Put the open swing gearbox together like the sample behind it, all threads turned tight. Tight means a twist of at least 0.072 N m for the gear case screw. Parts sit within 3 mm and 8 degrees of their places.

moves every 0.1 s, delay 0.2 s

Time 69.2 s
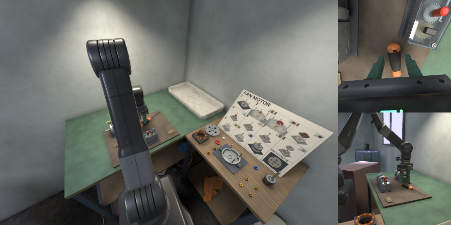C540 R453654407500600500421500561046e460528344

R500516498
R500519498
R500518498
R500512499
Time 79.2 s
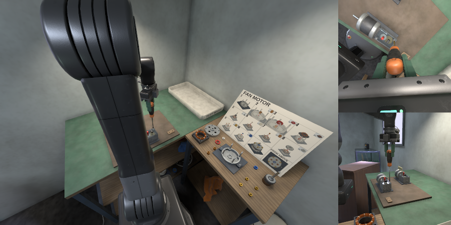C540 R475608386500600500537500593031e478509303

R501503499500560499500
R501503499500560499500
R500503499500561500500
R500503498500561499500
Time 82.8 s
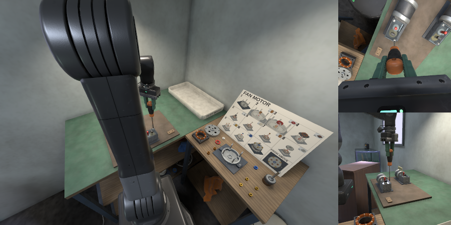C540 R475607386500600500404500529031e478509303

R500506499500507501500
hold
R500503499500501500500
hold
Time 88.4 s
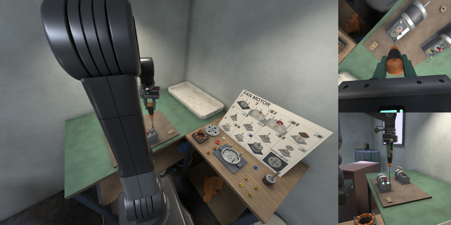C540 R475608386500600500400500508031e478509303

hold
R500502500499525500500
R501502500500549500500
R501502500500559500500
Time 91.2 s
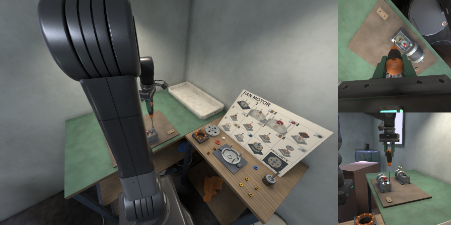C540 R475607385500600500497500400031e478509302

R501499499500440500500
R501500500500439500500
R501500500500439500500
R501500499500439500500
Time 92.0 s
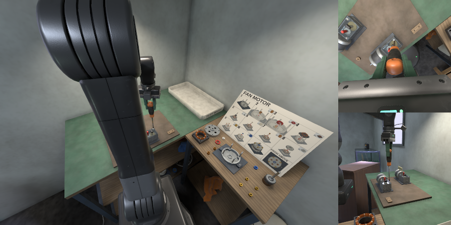C540 R476607385500600500600500505031e479509301

R500500500500439500500
R500499500500439500500
R500499500500439500500
R499499501500439500500
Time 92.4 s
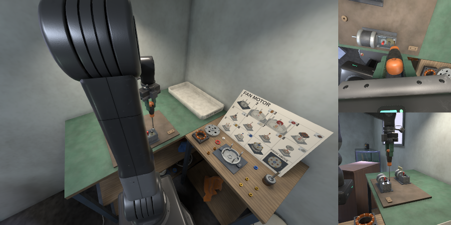C540 R476607385500600500559500581031e479509302

R499499501501439500500
R499499500501439500500
R499499499500439500500
R499500499500438500500
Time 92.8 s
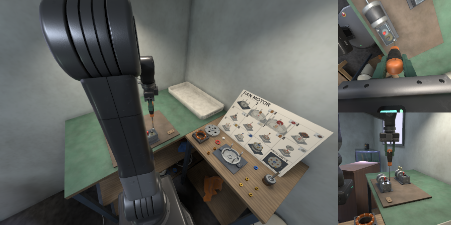C540 R475607386500600500474500596031e479509302

R499500499500438500500
R499499499500439500500
R499500499500445500500
R499504499
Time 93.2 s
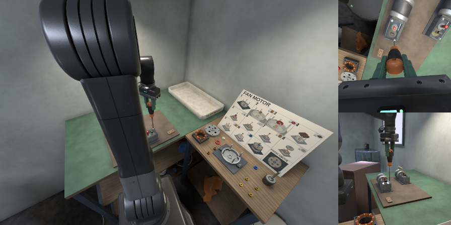C540 R475607386500600500408500539031e478509302

R500507499500498500500
R500505499500507500500
hold
hold
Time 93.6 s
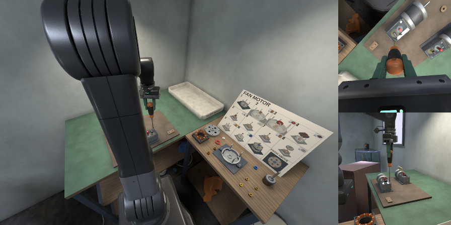C540 R475608386500600500400500508031e478509303

R500502500500525500500
R501502500500549500500
R501502500500559500500
R501502499500560500500
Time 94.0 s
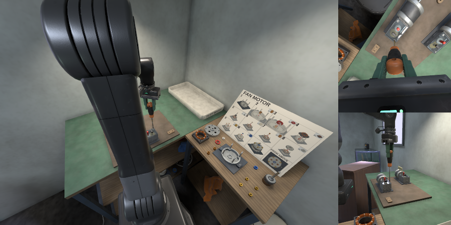C540 R475608386500600500405500532031e478509303

R501502499500560500500
R501502499500561500500
R501502499500561500500
R501502499500561500500
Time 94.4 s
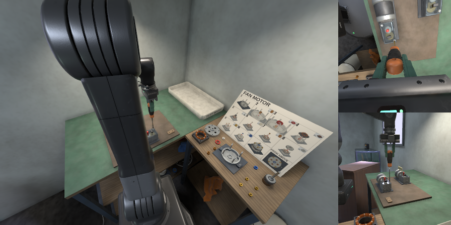C540 R475608386500600500462500592031e478509303

R501502499500560500500
R501502499500560500500
R501502499500561500500
R501502498500561499500
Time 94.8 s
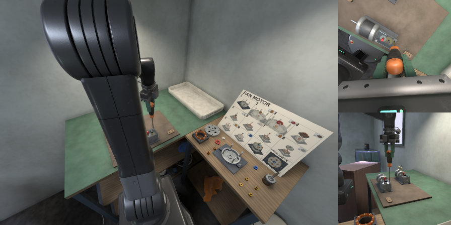C540 R475609386499600500546500589031e478509303

R500502498500561499500
R500502498500560499500
R500502499499560500500
R500502499499561500500
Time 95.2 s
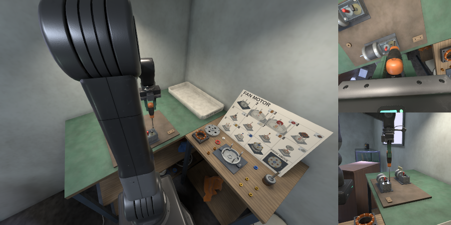C540 R475609385500600501598500521031e479509302

R500502499499561500500
R500502499499561499500
R500502499499560499500
R500502499499560500500
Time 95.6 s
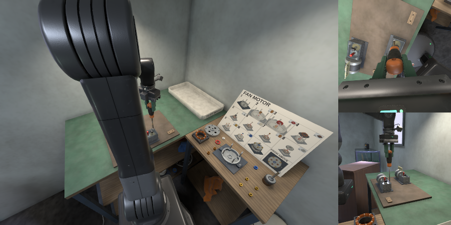C540 R475609385499600501579501439031e479509302

R500502499499561500500
R499502499499557499500
R499498499499536499500
R500495499499510500500
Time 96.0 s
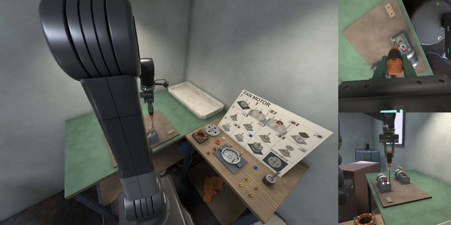C540 R475609385499600500504500400031e478509302

R501494498500478500500
R501497498500453500500
R501499498500442500500
R501499499500440500500
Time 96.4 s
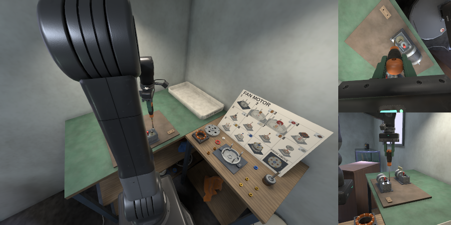C540 R475607385500600500507500400031e479509302

R501499500500439500500
R501500500500439500500
R501500500500439500500
R501499500500439500500
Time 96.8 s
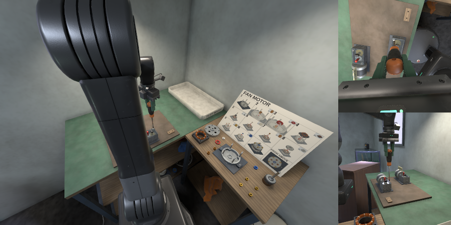C540 R475607385500600500582500442031e479509301

R501499500500439500500
R501500500500439500500
R500500500501439500500
R500499500501439500500
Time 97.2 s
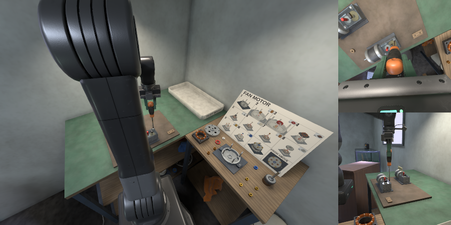C540 R476607385500600500596500527031e479509302

R500499500500439500500
R500499500500439499500
R499500501500439500500
R499499500500439500500
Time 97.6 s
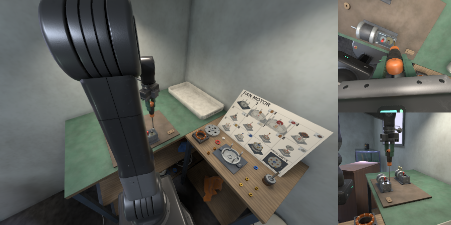C540 R476607386500600500539500592031e479509302

R499499500500439500500
R499499500501438500500
R499500499501438500500
R499499499500439500500
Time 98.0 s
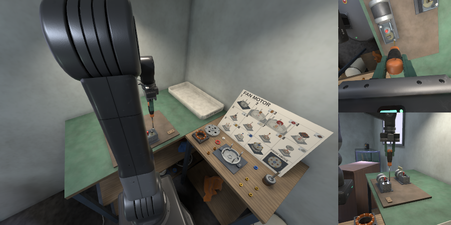C540 R475607386500600500453500588031e478509303

R499499499500439500500
R499500499500444500500
R499504499500471500500
R500507499500498500500
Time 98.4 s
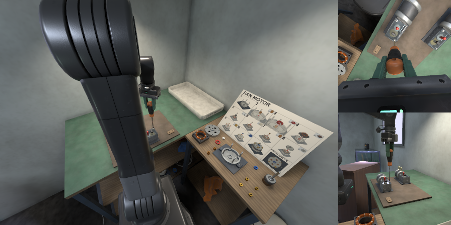C540 R475607386500600500400500509031e478509302

R500505499500507500500
R500502499
hold
hold
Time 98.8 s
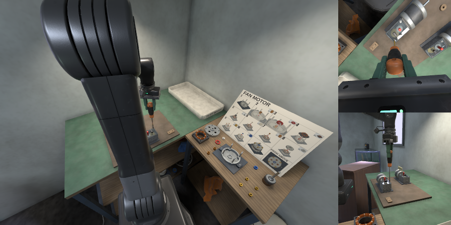C540 R475609386500600500400500509031e478509303

R500502500500524500500
R501502500500549500500
R501502500500560500500
R501502499500560500500
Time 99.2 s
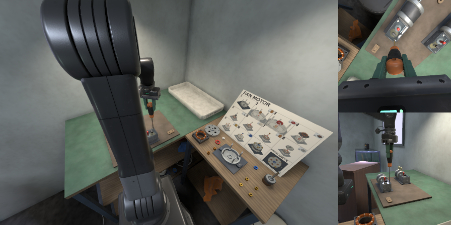C540 R475609386500600500405500531031e478509303

R501502499500560500500
R501502499500561500500
R501502499500561500500
R501502499500560500500
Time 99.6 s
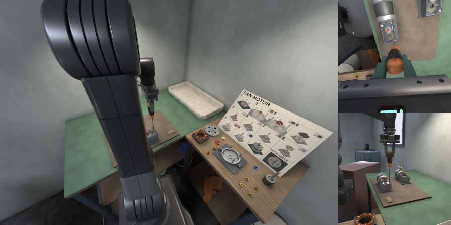C540 R475609386500600500462500593031e478509303

R501502499500560500500
R501502499500561500500
R501502499500561500500
R501502499500561499500
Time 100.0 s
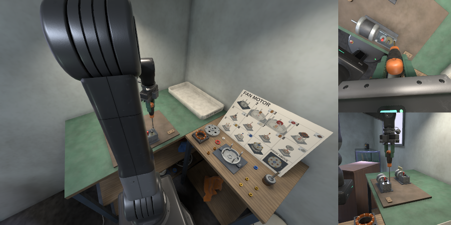C540 R475609386499600500546500589031e478509303

R500502499500561499500
R500502499500560499500
R500502499500560500500
R500502499499561500500
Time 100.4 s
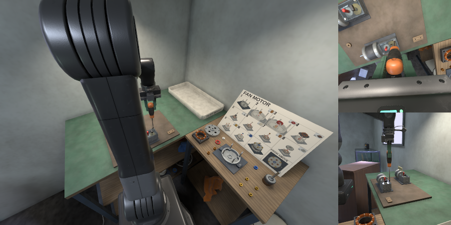C540 R475609385500600501598500521031e479509302

R500502499499561500500
R500502499499560499500
R500502499499560499500
R500502499499561499500
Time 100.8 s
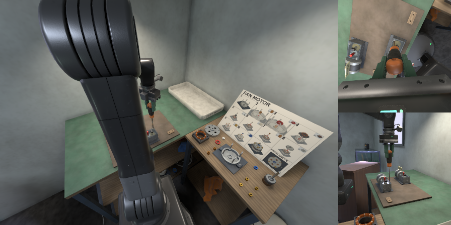C540 R475609385499600501579501439031e479509302

R500502499499561500500
R500502499499557500500
R500498499499536499500
R500495499499510499500
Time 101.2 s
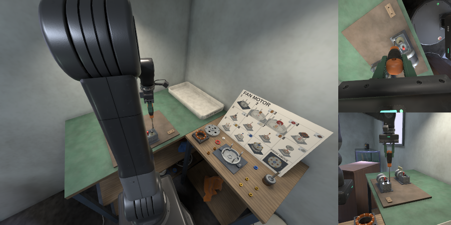C540 R475609385499600501504501400031e478509302

R500494498499478500500
R500496498500453500500
R501499499500442500500
R501500499500440500500
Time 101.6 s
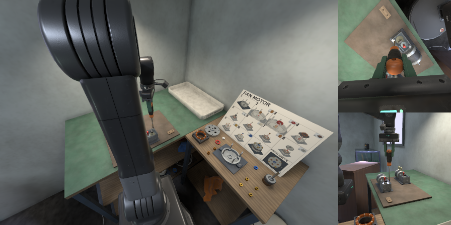C540 R475607385500600500507500400031e478509302

R501500500500439500500
R501499499500439500500
R501499499500439500500
R501499500500439500500
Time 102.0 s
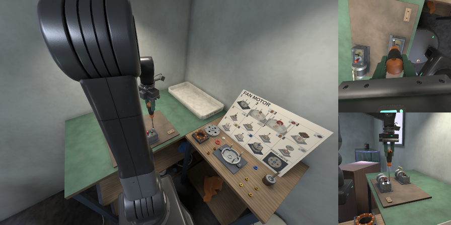C540 R475607385500600500581500442031e479509302

R501500500500439500500
R501500500500439500500
R500499500500439500500
R500499501500439500500
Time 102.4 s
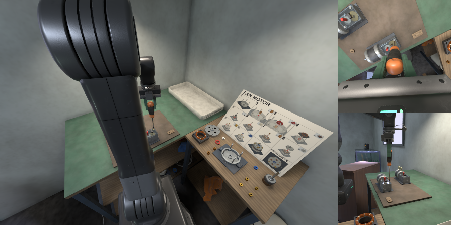C540 R476607385500600500596500527031e479509302

R500500501500439500500
R500500500500439500500
R499499500501438500500
R499499500501438500500
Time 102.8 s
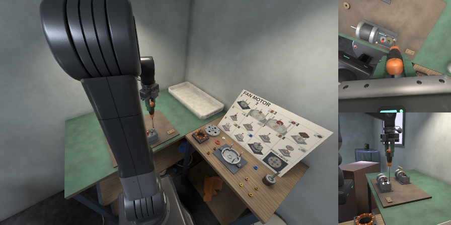C540 R476607386500600500539500592031e479509302

R499499500500439500500
R499499499500439500500
R499499499500439500500
R499499499500439500500
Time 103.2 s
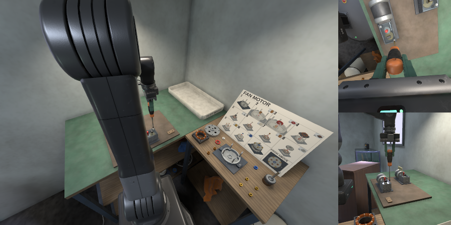C540 R475607386500600500452500588031e478509302

R499500499500439500500
R499501499500444500500
R500504499500471500500
R500506499500498500500
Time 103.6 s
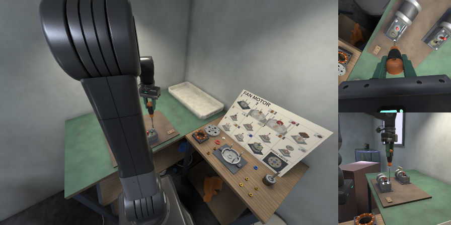C540 R475607386500600500402500519031e478509302

R500505500500507500500
hold
hold
hold
